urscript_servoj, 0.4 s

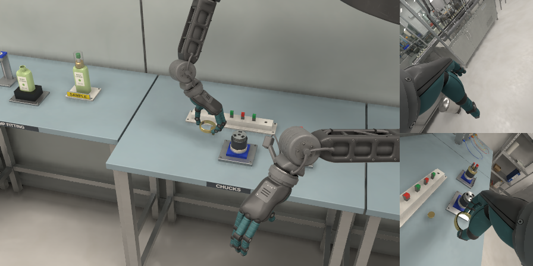R joints 17 65 -72 75 -71 52 46, 241 -438 111, 5 -9 -99, -51 86 -10, 51, tips 15 13 124, 21 78 125, 4 79 125, -12 72 122. L joints 25 12 -37 83 2 -66 38, 599 95 292, 0 0 -100, -100 0 0, 96, tips 15 12 123, 21 -106 124, 4 -106 125, -13 -107 122. Torso joints 747. Base. Camera 1210 593 1171, -53 -59 -61, -74 67 0
servoj([0.2977, 1.1304, -1.2487, 1.3133, -1.2464, 0.9120, 0.8084]) # right
rq_move(120) # right
set_thumb([0.015, 0.013, 0.124]) # right
set_index([0.021, 0.078, 0.125]) # right
set_middle([0.004, 0.079, 0.125]) # right
set_ring([-0.012, 0.072, 0.122]) # right
servoj([0.4309, 0.2121, -0.6505, 1.4443, 0.0374, -1.1459, 0.6630]) # left
rq_move(0) # left
set_thumb([0.015, 0.012, 0.123]) # left
set_index([0.021, -0.106, 0.124]) # left
set_middle([0.004, -0.106, 0.125]) # left
set_ring([-0.013, -0.107, 0.122]) # left
set_torso([0.747])
set_base([0.000, 0.000, 0.0000])

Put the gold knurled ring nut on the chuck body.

servoj([0.3921, 1.1144, -1.3881, 1.5256, -1.6742, 1.0624, 0.6896]) # right
rq_move(160) # right
set_thumb([0.016, 0.032, 0.121]) # right
set_index([0.020, 0.066, 0.123]) # right
set_middle([0.004, 0.071, 0.123]) # right
set_base([0.000, 0.000, -0.0003])
